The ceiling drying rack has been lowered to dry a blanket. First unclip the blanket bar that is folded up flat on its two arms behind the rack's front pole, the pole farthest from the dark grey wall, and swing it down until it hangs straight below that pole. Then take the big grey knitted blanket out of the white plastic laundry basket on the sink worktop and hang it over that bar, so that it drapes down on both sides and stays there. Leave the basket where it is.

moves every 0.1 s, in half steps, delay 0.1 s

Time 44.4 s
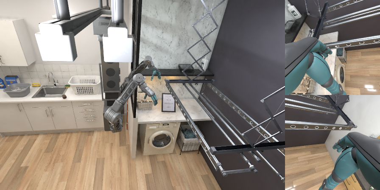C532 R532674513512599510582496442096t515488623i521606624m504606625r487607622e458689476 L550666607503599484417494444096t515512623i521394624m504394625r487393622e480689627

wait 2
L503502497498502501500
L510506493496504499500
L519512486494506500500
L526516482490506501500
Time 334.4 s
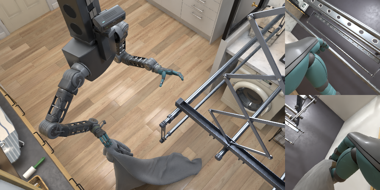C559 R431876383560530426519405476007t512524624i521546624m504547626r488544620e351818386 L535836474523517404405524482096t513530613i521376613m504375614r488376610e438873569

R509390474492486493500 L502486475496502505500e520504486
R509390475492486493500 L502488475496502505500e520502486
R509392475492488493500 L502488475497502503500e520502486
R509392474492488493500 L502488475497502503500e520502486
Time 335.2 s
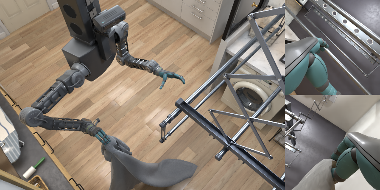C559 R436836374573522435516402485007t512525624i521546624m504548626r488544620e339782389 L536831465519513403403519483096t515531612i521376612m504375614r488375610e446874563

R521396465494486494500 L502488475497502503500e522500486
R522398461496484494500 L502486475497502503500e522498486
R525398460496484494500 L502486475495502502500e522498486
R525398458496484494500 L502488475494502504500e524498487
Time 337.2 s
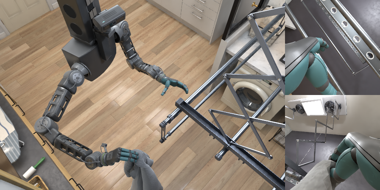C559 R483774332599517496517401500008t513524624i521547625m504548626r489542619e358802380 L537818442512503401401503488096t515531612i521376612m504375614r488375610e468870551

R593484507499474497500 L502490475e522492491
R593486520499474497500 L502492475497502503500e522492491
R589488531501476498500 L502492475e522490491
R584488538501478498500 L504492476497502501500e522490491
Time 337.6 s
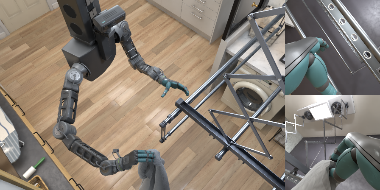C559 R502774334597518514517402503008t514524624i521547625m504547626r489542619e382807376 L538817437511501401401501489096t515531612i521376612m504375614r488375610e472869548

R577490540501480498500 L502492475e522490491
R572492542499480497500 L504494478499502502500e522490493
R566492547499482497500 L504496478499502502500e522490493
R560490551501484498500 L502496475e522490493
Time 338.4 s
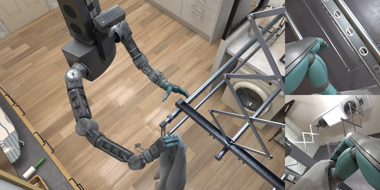C559 R529775354590519539517402508007t514524624i521547625m504547625r489542619e412804381 L538815428509500400400500491096t515531612i521376612m504375614r488375610e481865545

R539490556501488498500 L504498476e521488495
R539490556501488498500 L504498478500502500500e519488494
R535488551501488496500 L503498480e519488494
R527492539503492497500 L502500484e518490498
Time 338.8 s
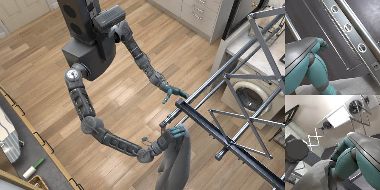C559 R538775366587518546516402509007t514524624i521547625m504547625r489542619e419804384 L539815424507500400400500493096t515531612i521376612m504375614r488375610e485862543

R517492525503494497500 L502498488e515492499
hold
R502492501
hold
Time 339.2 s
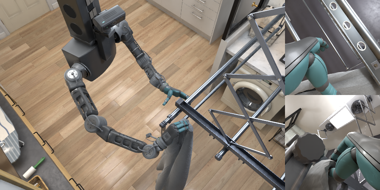C559 R541775372585517550515402509008t514524624i521547625m504547625r489542619e423804386 L539815422507500400400500493096t515531612i521376612m504375614r488375610e488861543

hold
hold
hold
R500488500
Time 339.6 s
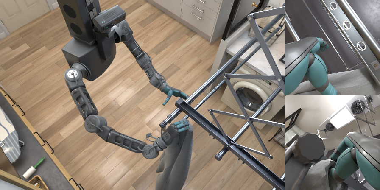C559 R541775372585517550515402509007t514524624i521547625m504547625r489542619e423804386 L539815422507500400400499493096t515531612i521376612m504375614r488375610e488861543

hold
hold
hold
hold
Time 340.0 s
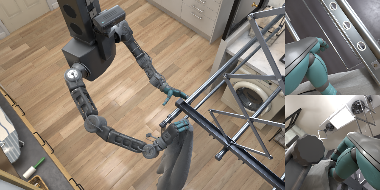C559 R541774372585517550515402509007t514524624i521547625m504547625r489542619e423804386 L539815422507500400400499493096t515531612i521376612m504375614r488375610e488861543

hold
hold
hold
hold
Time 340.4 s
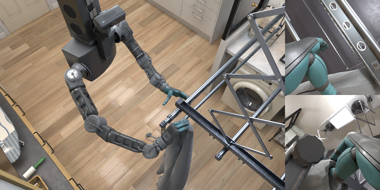C559 R541774372585517550515402509008t514524624i521547625m504547625r489542619e423804386 L539815422507500400400499493096t515531612i521376612m504375614r488375610e488861543

hold
hold
hold
hold
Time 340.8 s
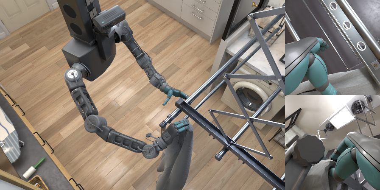C559 R541774372585517550515402509007t514524624i521547625m504547625r489542619e423804386 L539815422507500400400499493096t515531612i521376612m504375614r488375610e488861543

hold
hold
hold
hold
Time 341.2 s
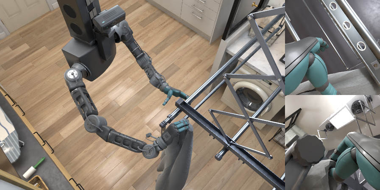C559 R541774372585517550515402509007t514524624i521547625m504547625r489542619e423804386 L539815422507500400400499493096t515531612i521376612m504375614r488375610e488861543

hold
hold
hold
hold
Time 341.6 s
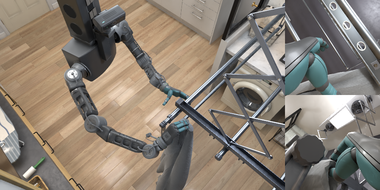C559 R541774372585517550515402509008t514524624i521547625m504547625r489542619e423804386 L539815422507500400400499493096t515531612i521376612m504375614r488375610e488861543

hold
hold
hold
hold
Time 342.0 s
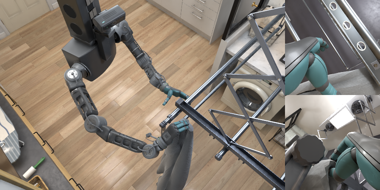C559 R541774372585517550515402509008t514524624i521547625m504547625r489542619e423804386 L539815422507500400400499493096t515531612i521376612m504375614r488375610e488861543

hold
hold
hold
hold
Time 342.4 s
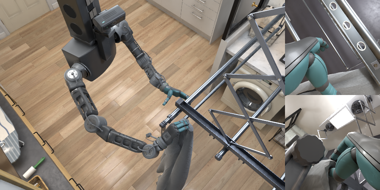C559 R541774372585517550515402509008t514524624i521547625m504547625r489542619e423804386 L539815422507500400400499493096t515531612i521376612m504375614r488375610e488861543

hold
hold
hold
hold
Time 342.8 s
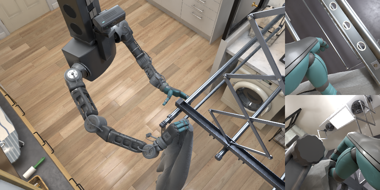C559 R541774372585517550515402509008t514524624i521547625m504547625r489542619e423804386 L539815422507500400400499493096t515531612i521376612m504375614r488375610e488861543

hold
hold
hold
hold
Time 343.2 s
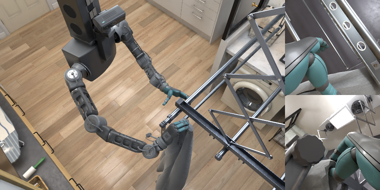C559 R541774372585517550515402509008t514524624i521547625m504547625r489542619e423804386 L539815422507500400400499493096t515531612i521376612m504375614r488375610e488861543

hold
hold
hold
hold
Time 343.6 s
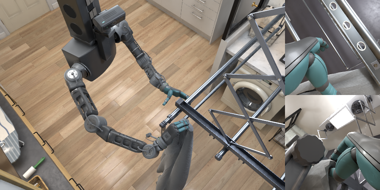C559 R541774372585517550515402509008t514524624i521547625m504547625r489542619e423804386 L539815422507500400400499493096t515531612i521376612m504375614r488375610e488861543

hold
hold
hold
hold
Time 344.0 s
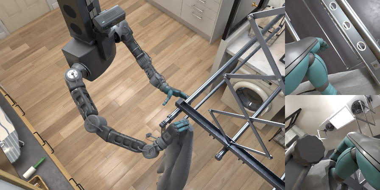C559 R541774372585517550515402509008t514524624i521547625m504547625r489542619e423804386 L539815422507500400400499493096t515531612i521376612m504375614r488375610e488861543

hold
hold
hold
hold
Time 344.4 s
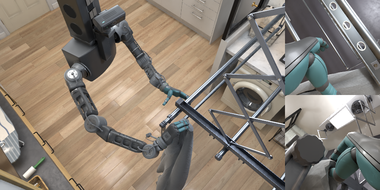C559 R541774372585517550515402509008t514524624i521547625m504547625r489542619e423804386 L539815422507500400400499493096t515531612i521376612m504375614r488375610e488861543

hold
hold
hold
hold
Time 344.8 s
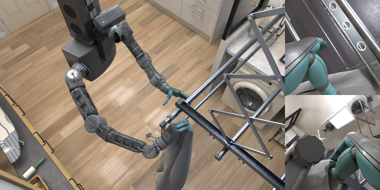C559 R541774372585517550515402509008t514524624i521547625m504547625r489542619e423804386 L539815422507500400400499493096t515531612i521376612m504375614r488375610e488861543

hold
hold
hold
hold
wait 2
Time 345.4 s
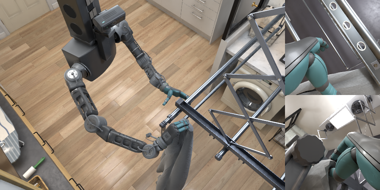C559 R541774372585517550515402509008t514524624i521547625m504547625r489542619e423804386 L539815422507500400400499493096t515531612i521376612m504375614r488375610e488861543

hold
hold
L507496475498504499500t500504495i500495495m500495494r500494495e519484490
L510496448498506499500t501505495e538468477
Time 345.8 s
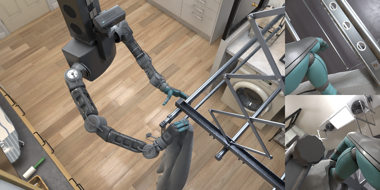C559 R541774372585517550515402509008t514524624i521547625m504547625r489542619e423804386 L539815422507500400400499493096t515531612i521376612m504375613r488375609e488861543

L519496416500508500500t500504495m500496496r500496496e553448457
L521498397502508501500i500498499e542442434
L520494388501510498500t500501499e520442418
L513496390501510498500e512440419
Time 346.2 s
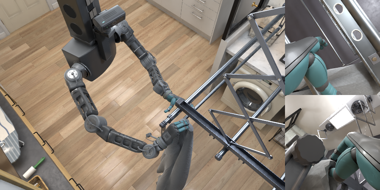C559 R541774372585517550515402509008t514524624i521547625m504547625r489542619e423804386 L542815404501500400400500499096t515536606i521370607m504370608r488369605e496852535

L508498399500508500500e515432427
L504498406500506500500e515428433
L498498415500504500500e508428435
L497498418500504500500e498430434
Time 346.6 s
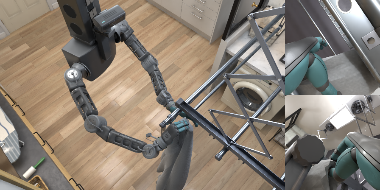C559 R541774372585517550515402509008t514524624i521547625m504547625r489542619e423803386 L543814386496499400400500504096t515536606i521370607m504370608r488369605e499839519

L496498420e488426432
L497498425502504501500e477424428
L497494437e468428436
L500496453e462442446
